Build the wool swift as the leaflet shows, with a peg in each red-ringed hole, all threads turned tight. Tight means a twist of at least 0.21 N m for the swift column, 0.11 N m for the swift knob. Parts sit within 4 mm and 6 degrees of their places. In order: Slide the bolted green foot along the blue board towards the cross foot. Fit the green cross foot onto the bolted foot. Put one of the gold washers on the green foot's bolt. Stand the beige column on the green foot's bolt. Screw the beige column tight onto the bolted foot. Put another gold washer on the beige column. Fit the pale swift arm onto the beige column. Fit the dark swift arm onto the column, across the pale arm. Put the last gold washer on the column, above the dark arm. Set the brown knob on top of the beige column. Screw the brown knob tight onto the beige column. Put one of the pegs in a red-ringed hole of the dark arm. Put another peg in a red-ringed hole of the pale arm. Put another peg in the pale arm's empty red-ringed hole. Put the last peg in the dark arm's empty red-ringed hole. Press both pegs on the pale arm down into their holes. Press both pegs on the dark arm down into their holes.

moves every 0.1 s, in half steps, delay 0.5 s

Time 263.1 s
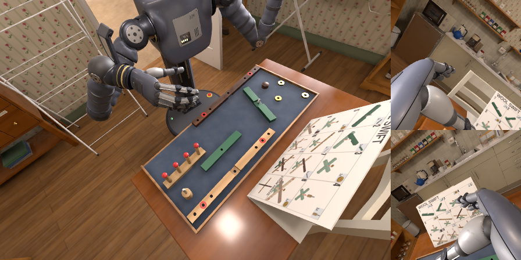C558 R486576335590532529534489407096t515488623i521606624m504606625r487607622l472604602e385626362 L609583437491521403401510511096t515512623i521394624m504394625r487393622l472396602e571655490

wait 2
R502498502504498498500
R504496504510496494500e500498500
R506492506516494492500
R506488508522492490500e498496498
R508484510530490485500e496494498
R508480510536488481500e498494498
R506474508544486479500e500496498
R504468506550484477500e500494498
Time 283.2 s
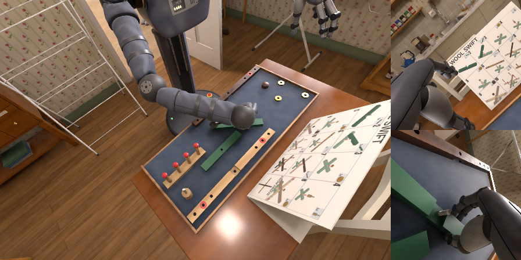C558 R535657352531595499503500600027t514524625i524566625m507567626r490544556l478542550e452600358 L576582379516594469457535583082t515503624i524408626m506403625r490460566l478461560e596587472

R492446494504522500500t501498500r500498504l500500504 L492496494500498504500t500497500m501503500
R484442486504538500500r500500506l500499504e444490479 L476492482498496510500i500503500l501500499
R476446476504550500500 L455494469498494512500t500491499i499505499m500505499r500500498l501499498
R467454469504556498500l501499503 L437500455496492510500t500498500i500501500m500502500r500500499l500500499
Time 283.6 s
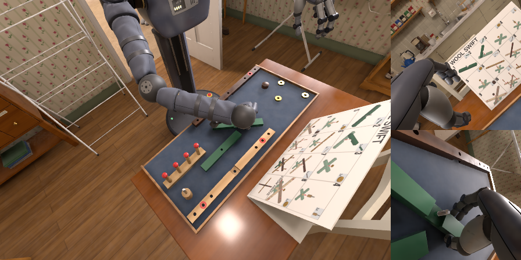C558 R535656352530595499503500600036t514521624i524571625m507572625r490543556l478542551e452600358 L576582378516594469457535583056t515489624i524420625m506417625r490460566l478461560e596587471

R461464465502558496500t500501500r500500502 L427508447496490508500t500501500i500498500m500499500r500500501
R459468463502558496500 L423516443494490506500r500500501l500500501
R457474463502556494500 L421526443494492506500m500499500
R457480461502556492500 L423534445494492508500
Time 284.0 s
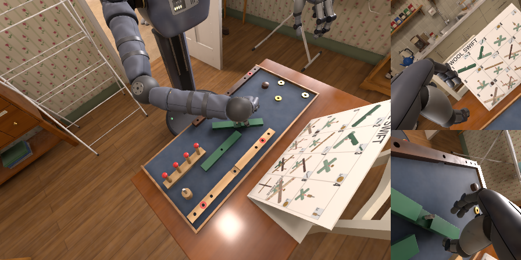C558 R533645351530595496519499598046t515516624i524577626m507577625r490540562l478540556e445598354 L574581377513594469455534582047t515484624i524423625m507422625r490460566l479461560e596587468

R455484459504558492500 L427542447496492510500e449522445
R455488457506558490500 L431550449498494512500e449524457
R455490457508556490500 L437558451498494514500e449530467
R455494457510556490500 L441566455500496516500
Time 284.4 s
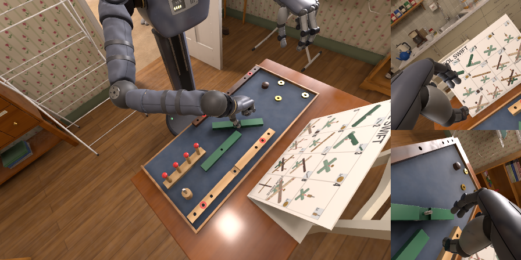C558 R525637343527595485558496581045t515517624i524577626m507577625r490540566l479539559e427598352 L559583366509594466447533578044t515482624i524424625m507423625r490460566l478461559e588590451

R457496457514554490500 L447574461502496518500
R457498457518552490500 L453578465504498520500
R457500459522552490500 L459584469504498522500
R459504459528552490500 L468590473504498520500e470536509
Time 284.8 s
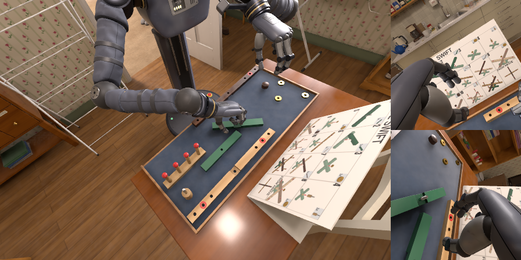C558 R516633333525594476587490549045t515517624i524577626m507577625r490540566l479539559e410598354 L543592354504593464440531574045t515483624i524423625m507423625r490460566l479461560e576595438

R463506461532548491500 L474594478504498520500e476532514
R465506461534546495500 L480596482504500520500
R467508463536546497500 L486594488504500516500
R469514467538544497500 L492590494504500514500
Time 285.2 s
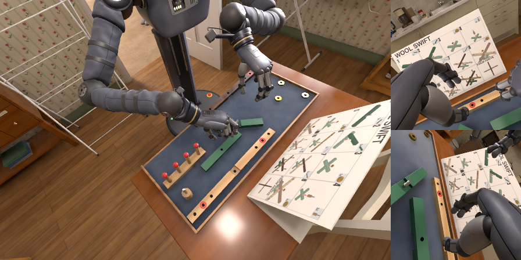C558 R506632324522594476597479509045t515517624i524577626m507577625r490540566l479539559e398598358 L530607345493594466435521573045t515483624i524423625m507423625r490460566l479461560e566603434

R475516470538540499500 L496576496502500510500
R480516476536536501500 L498558498502500508500
R486516482532530503500 L498536498e498506506
R492516490526522504500 L500514500500500502500
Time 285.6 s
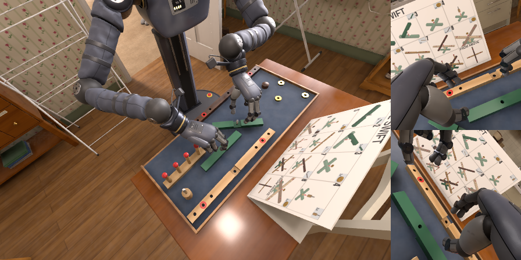C558 R497633314521597492590478463045t515517624i524577626m507577625r490540566l479539559e393598361 L523630339477593470432507573045t515483624i524423625m507423625r490460566l479461560e558613438

R498512496516514502500
R500504498506506502500
R500500500
hold
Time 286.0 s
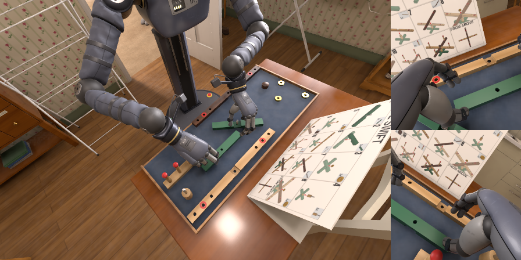C558 R492636310522597511577490437045t515517624i524577626m507577625r490540566l479539559e395599361 L522644338471592472431500573045t515483624i524423625m507423625r490460566l479461560e556617441

hold
R500520502t500501500i500499500m500499500 L502518502
R500538502t500508499i500496499m500496499r500500499l500500499 L502536502
R500544502t500503500i500496500m500497500r500499500l500500501 L502540502
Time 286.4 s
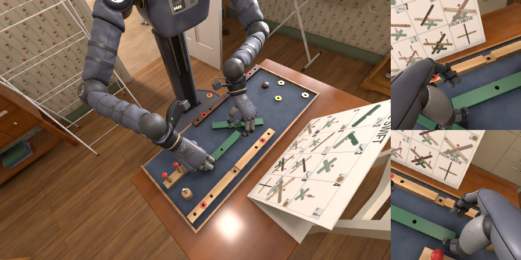C558 R491639308522595522569500427045t515517624i524577626m507577625r490540566l479539559e397600360 L522646338470591472431500573045t515483624i524423625m507423625r490460566l479461560e556617441

R500540502t500505500i500497500m500497500r500500499l501500500 L502532500
R500534502t501513497i499493499m499493498r500500497l500500498 L502528500
R500528502498500500500t500502500i500498500m500498500r500501500l501500500 L500524502
R500526500t499496501i500501501m500501501r500500501l500500501 L500514502
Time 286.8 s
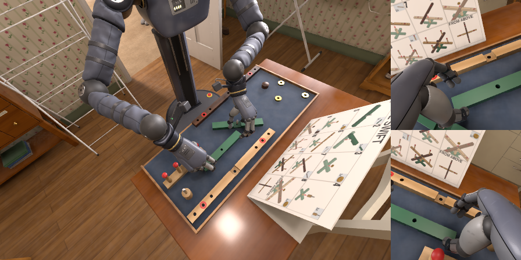C558 R491642309522595522569501427044t515518624i524576625m507577625r490540566l479539559e397600360 L522649338470591472431500573045t515483624i524423625m507423625r490460566l479461560e556617442

R500526500t499492502i501503501
R500524500
R500524500
R500514500 L500502500
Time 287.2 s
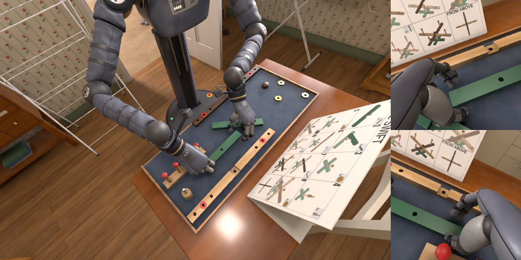C558 R491650309522595521569500428026t516528623i523569625m506570624r490540564l479539558e398603362 L522656338470591472431500573045t515483624i524423625m507423625r490460566l479461560e554619443

R500504500 Lm499500501
hold
hold
R500502500500500498500t500507500i500494500m500495500 L498504500500498500500t500491500i500508500m500508500
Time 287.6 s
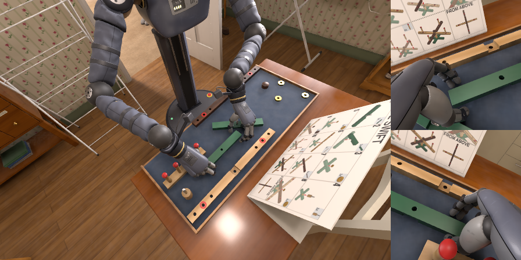C558 R491655309522595521569500428036t515522625i524572626m506572625r490540566l479539560e399605363 L522657339470591472431500573045t515483624i524423625m507423625r490460566l479461560e554620444

Lt500488500i500512500m500512500
R500500498t500507500i500494500m500494500 L498506502502500500500t500489500i500512500m500512500
Rt500501500i499498500m500499500 Lt500496499i500502499m500503499
Rt501509497i499494498m500496498r500500499l500500499 Lt501490497i499503499m499504498r500500498l500500498
Rt502518495i498491497m500493497r500500497l500500497 Lt502482494i499507497m499507496r500500497l501500497
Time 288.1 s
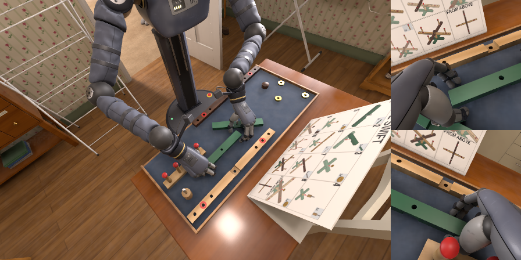C558 R491656309522595521569500428036t515521625i524572626m506572625r490540566l479539560e399606364 L522657338471591472431500573044t515483624i524423625m506424625r490460566l479461560e554620444

R500498500t502523492i499489496m499491496l501500497 L498502502t502481495i499509498m499509497r500500497
R500488500r500500497 L500494502t501481494i499510497m499510497r500500497l501499497
R500476500t502522493i499488497m499491497r500500497l501501498 L500482502r500500497
R500460500i498488497l500500498 L500462500t501485496i499509498m500509498r500500497l500500498e512488492
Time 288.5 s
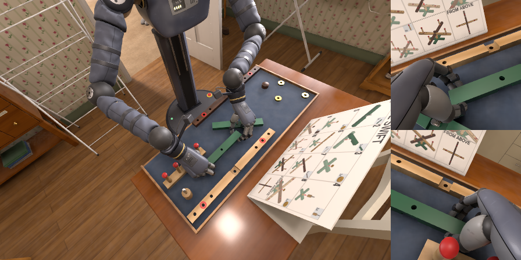C558 R491657309523595521569499428027t515525625i524568626m506568626r490540566l479539560e399606364 L522657338471591471431501572028t515474624i524432625m507432625r490460566l479461560e554620444

R500450500r500500497l500500498 L500448500t501483495i499510498m500509497r500500497l500500498e514484488
R504450500500496500500l500500498 L500450506500496500500t501481495m500510497l500500498e508490492
R510456502500490500500r500501497l500501498 L500460514500490500500t501481494r500499497l500499498e502498498
R518470506500482500500 L500470526500482500500l500499498e496506506
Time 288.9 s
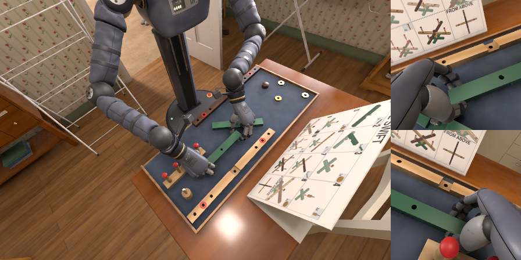C558 R491655309523595521569500428025t515528624i524567625m506568625r490540562l479539556e399606363 L522656339471592472431500572025t515472624i524432625m506432625r490460561l479460555e554620444

R526480512500476500500 L501480538500476500500e492512514
R534486519500474500500r499501498l500501498 L501488548500474500500i498510497r499499499l500499499
R540488525500472500500 L505490552500472500500
R545492529500472500500 L505494554500472500500
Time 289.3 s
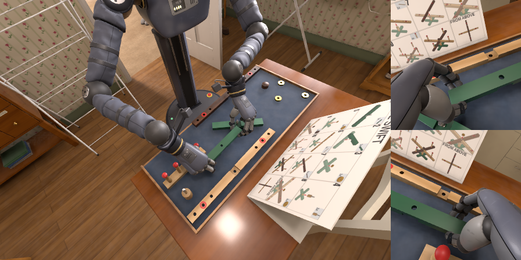C558 R492646309522595522571500430025t515528624i524567626m506568625r491540559l479540553e398603361 L522647340472592471428500570025t515472624i524433625m507433625r490460558l479460553e555618442

R545494531500472498500r500502499 L507494554500472500500r500498499
R545494533500472498500 L505496554500472500500
R547494533500472500500 L505496554500472500500
R547496533500472500500 L503498552500472500500e488514516
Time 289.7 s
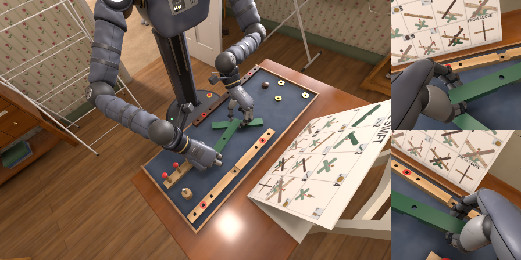C558 R498643312518595525582500443025t515528624i524567626m506568625r490541557l478541552e403602359 L522644347477591467418500557025t515472624i524433625m507433625r490459557l478459551e554620445

R547498535500472500500 L503498550500472500500
R547500535500472500500 L503500548502472500500
R545498533500472500500 L499500544502474500500
R539500529500474500500 L497502538500474498500
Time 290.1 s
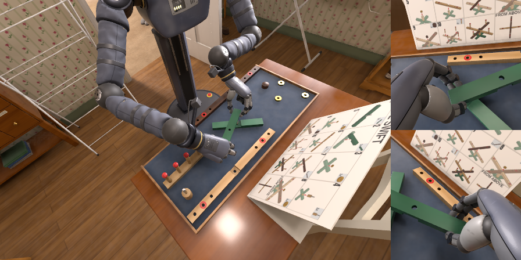C558 R507643319512595528592499461025t515528624i524567626m506568625r490543556l478541551e411603357 L524643359485591462407500538025t515472624i523433625m507433625r490457556l478458551e551625450

R534500523500476500500 L495504530500476498500
R526502516500482500500 L494504520502482500500
R516502510500488500500 L494502512502488500500
R506500504500494498500 L496500506500492500500
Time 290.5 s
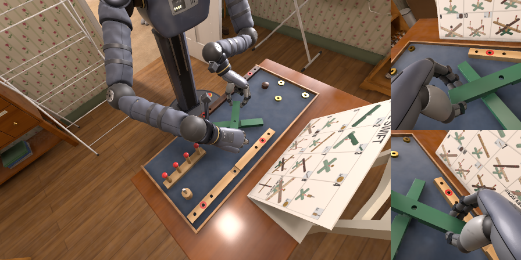C558 R517643327506595531598500482025t515528624i524567626m506568625r490543556l478541551e422604356 L525644369493591460401500517025t515472624i523433625m507433625r490457556l478458551e548628454

hold
R500496500500500500500
hold
R500496500
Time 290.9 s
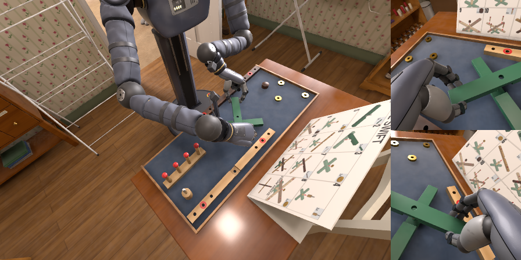C558 R524644331500595531600500498025t515528624i524567626m506568625r490543556l478541551e432603355 L525645374500592460400500501025t515472624i523433625m507433625r490457556l478458551e543630455

L500498502
R496500500 L500502504500502500500
R496506500500502498500e490500500 L500506504500504498500
R498512500 L500512502
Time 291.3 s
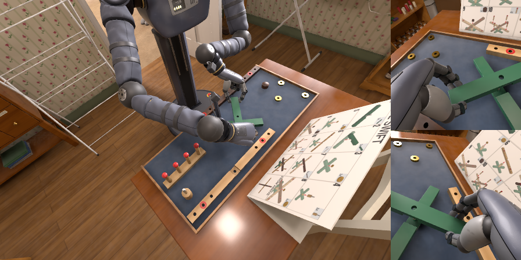C558 R525644332500595532600500500025t514528624i524567626m506568625r490543556l478541551e433603355 L524645375501592460400500499025t515472624i523433625m507433625r490457556l478458551e541631455

R498514500t501521494 L500516502
R500520500500502500500 L500522502
R500526500 L500528502
R500530502 L500530504
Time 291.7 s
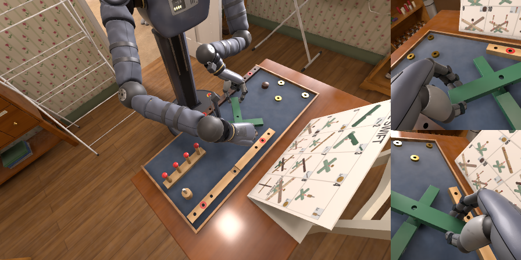C558 R524645332500595532600500500025t515528624i524567626m506568625r490543556l478541551e433603355 L524646375501592460400500500025t515472624i523433625m507433625r490457556l478458551e541631455

R500528500 L500528504
R500522500 L500524502
R500516500 L500518502
L498508504
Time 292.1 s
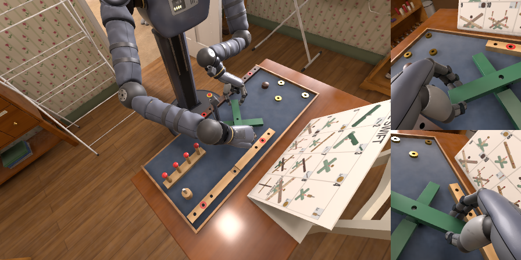C558 R524649331501595532600499499025t514528624i524567626m506568625r490543556l478541551e433604356 L525650374501592460400501501025t515472624i523433625m507433625r490457556l478458551e542631457

R500500500
hold
L500500502t500481494m499510496
R498498500t501516495i499491497m500492497 L500502502t500486496i500507498m499507497
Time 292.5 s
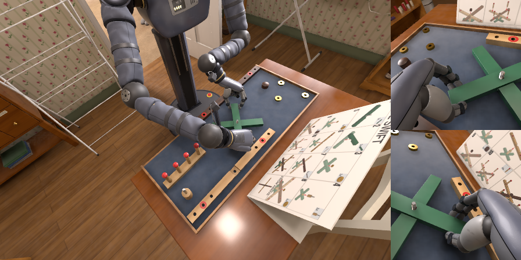C558 R524656332501595532600499499025t514528624i524567626m506568625r490543556l478541551e434606358 L525656375501592460400501501025t515472624i523433625m507433625r490457556l478458551e541632460

R498496500t500505499i500497499m500497499 L500500502t500495499i500502499m500502499
Rt500499500i500501500m500501500 Lt500501500i500499500m500499500
R500494500t500498500i500502500m500502500 L500498502t500502500i499498500m500498500
Rt500497500i500503500m500503500 Lt500503500i500497500m500497500
R500494502t500496500i500504500m500504500 L500494500t500504500i500496500m500496500
R500490502t501491500i500508500m500508500r500498504l500500503 L500488500t500508500i500493500m500492500r500502504l501502502
R500482500m500506500l500499503 L500480500m500494500r500501504l501503503
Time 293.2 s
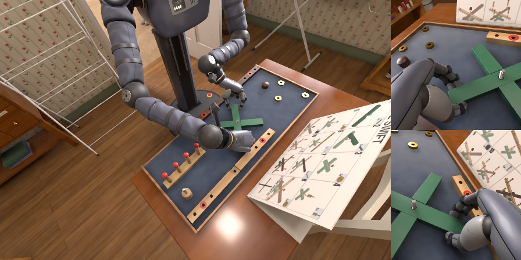C558 R524657332501595531600499499025t514527624i524568625m506568625r490543556l478541551e434607358 L525657375501591460400501501026t515473624i524432625m506432625r490457556l478458551e541633460

R500474500t501495500i500504500r500498507l501498506 L500474500r500502507l500501504
R500472500r500500504l500499503 L500472500t500502500r500500504l500501503
R500474502r500500502l500500503 L500472500r500500503
R500484500r500500502l500500502 L500484500r500500502l500500502
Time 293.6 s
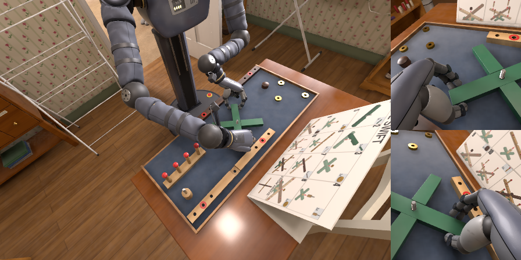C558 R524655332501595531600499499033t514524625i524571625m506571625r490543556l478541551e434606358 L525656375501592460400501501033t515476624i523429625m507429625r490457556l478458551e541633460

R500492500 L498494500r500500502l501500502
Rr500500502 Lr500500502
Rr500500502l501500501 Ll501500502
Lr500501501
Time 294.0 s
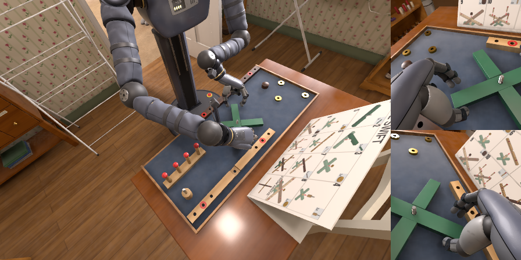C558 R524651332501595531600499499046t515516625i524577626m506577625r490541562l478540556e433605357 L525651375501592460400501501045t515483624i523423625m507423625r490459562l478461555e541632459

Rr500499501 Lt500503501i500495501m499504498l500500501
Lt499512502i497486502m498520488
Lt500521500i495479500m499528472
Lt500523498i494481499m501526459
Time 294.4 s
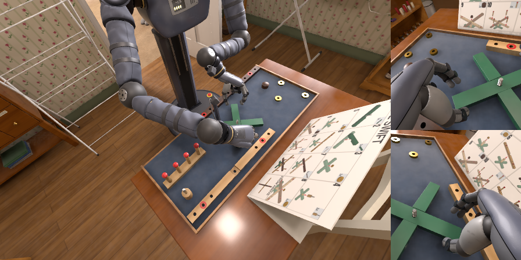C558 R524648332501595531600499499046t515516625i524577626m506577625r490541565l478540558e433604356 L524649375501592460400501501046t515483624i523423625m507423625r490459565l479461558e541632458

Lt501517497i495486497m502513465
R500500500 Lt500509498m501505483
Lm500502493
Lm500500496
hold
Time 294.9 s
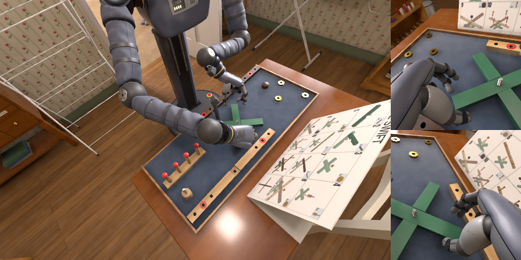C558 R524648332501595532600499499046t515516625i524577626m506577625r490540566l479540559e433604356 L524649375501592460400501501058t515499626i520405626m505449603r490460566l479461559e541632458

R498496500498500500500 L504498500t500496501i499503501e508496498
R494480500488502496500 L522492502504496500500t500488501i499511501e514494494
R488464498476506492500 L540488505508492500500t500488501i500511501e518492494
R478450498466510489500 L552490507508490500500t500488499i500512498e522492500
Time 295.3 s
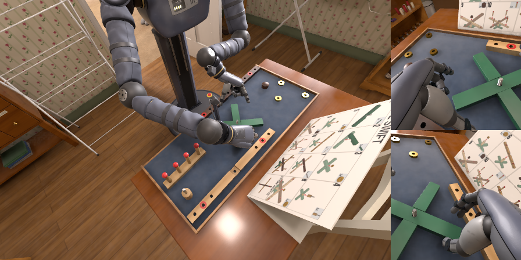C558 R524648332501595532600499499046t515516625i524577626m506577625r490540566l479540559e433604356 L524649375501592460400501501072t515512623i516395624m506457576r490460566l479461559e541632458

R464442495458514485500 L560492507506490498500t500490493i500512489e524494506
R446444489454518483500 L562496509506492498500t500488486i501514483e526496510
R432450483456520485500 L562498509504492498500t501489485i501510486e528496512
R420458477466520489500 L562500509502492496500t501490489i500503493e528494514
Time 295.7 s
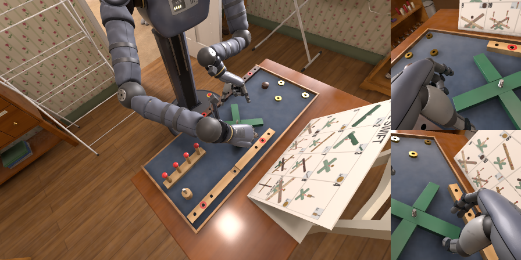C558 R524647331503596528600498498046t515516625i524577626m506577625r490540566l479540559e431604356 L526649375501592461400501500064t515507624i515400625m506457574r490460566l479461559e542631457

R411468470478522492500 L562502509502492496500t500495495i500503498e528494516
R407478466490522498500 L562504509500492498500t500495497i500501499e528494518
R407486464498522502500 L562506509500492498500t501494498i501503499m500500499r500500499l500500499e526494518
R413492464500522502500 L562506509500492500500t500499500i500501500m499500500r500500501l500500501e524494520
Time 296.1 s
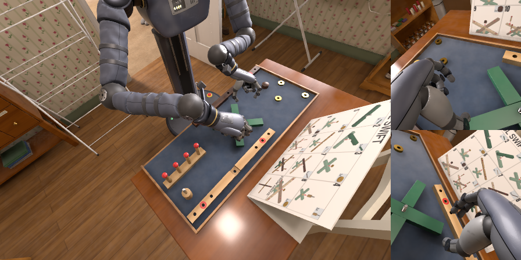C558 R516635328514599497598486490046t515516625i524577626m506577625r490540566l479540559e412603357 L539647377504594466400502493038t515490618i515419615m506457574r490460566l479461559e547630458

R421500467498520500500 L560508509500492500500t500498500i500505499m500500498r500500499l500499499e524494520
R440506477494518496500 L560512509498492502500t500503501i500500501m500500501r500500501l500500501e522494522
R460510487492514496500 L560516509498492504500t500499500i500502500m501500500r500500499l501500500e520496522
R480508494494508498500 L548524507498494506500t500502500i500499501m500500501r500500501l501500501e514498520
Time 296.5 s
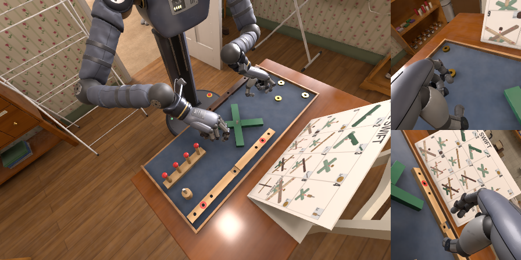C558 R498628321518595476595477478046t515516625i524577626m506577625r490540566l479540559e391598362 L553647379508594467401504487026t516481607i516424607m506457574r490460566l479461559e553629462

L536526505498494504500i500499500
L520516504
L506506502500498500500
hold
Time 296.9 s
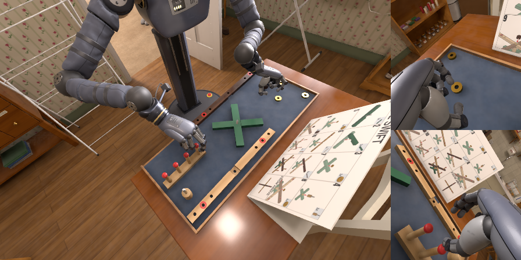C558 R481627314515595471590475464046t515516625i524577626m506577625r490540566l479540559e378591367 L566649381510594467402504481022t516478606i517427607m506457573r490460565l478461559e559627466

hold
L500518500
L500536500
L500538500
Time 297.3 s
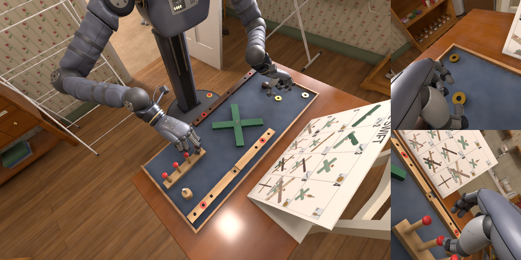C558 R478628313514594468588473462046t515516625i524577626m506577625r490540566l479540559e376590368 L574654382508594467403500477024t516480606i517426607m506457574r490460566l479461560e561627470

L500530500
L500518500
hold
hold
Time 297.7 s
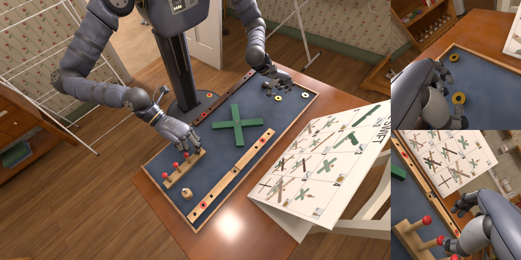C558 R478628313514594468589474462046t515516625i524577626m506577625r490540566l479540559e376591368 L574656382508594467403500477024t516480606i517426607m506457574r490460566l479461560e560627470

hold
Lt501496500i501505500
hold
Li500505500
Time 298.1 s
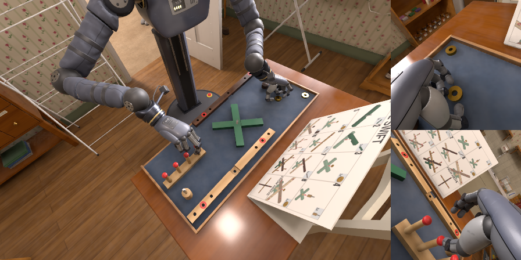C558 R478628313514594468589474462046t515516625i524577626m506577625r490540566l479540559e376591368 L574662382508594467403500477024t516480606i517426607m506457574r490460566l479461560e559628471

Lt500497500i500505500
Li500505500
Lt500498500i500505500
Lt501497500i501505500
Lt500499500i500501500
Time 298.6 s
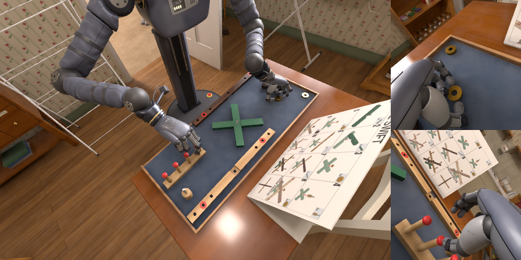C558 R478628313514594468589474462046t515516625i524577626m506577625r490540566l479540559e376591368 L574662382508594467403500477018t517477606i517431607m506457574r490460566l479461560e559629471

Lt500499499i500502499r500500499l500500499
Lt500497499i501503498m500500497r500500497l500500497
Lt500497499i501504498
Lt500496499i501505498m500500497r500500497l501500497
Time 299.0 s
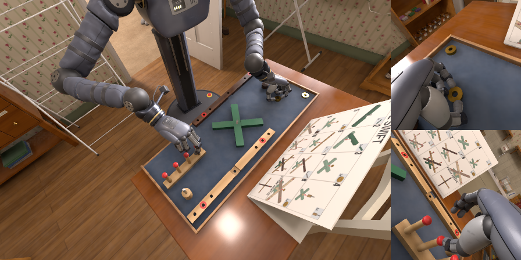C558 R478628313514594468589474462046t515516625i524577626m506577625r490540566l479540559e376591368 L574662382508594467403500477014t517474606i517435608m506457574r490460566l479461560e559629471

Lm500500497r500500497
Lm500500497r500500497l500500498
Lm500500497r500500497l500500498
L500494500
L500486500m500500497r500499497l500499498
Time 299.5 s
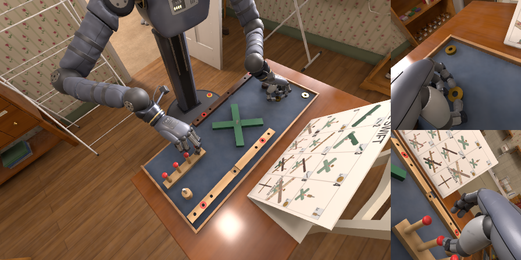C558 R478628313514594468589474462046t515516625i524577626m506577625r490540566l479540559e376591368 L574662382508594467403500477012t518473606i518436608m506457572r490460564l479461557e559629471

L496474498500502500500
L488462494502506498500e510492488
L470456485502512494500m500499498r499499499l500499499e506490478
L448458473502516490500e493494466
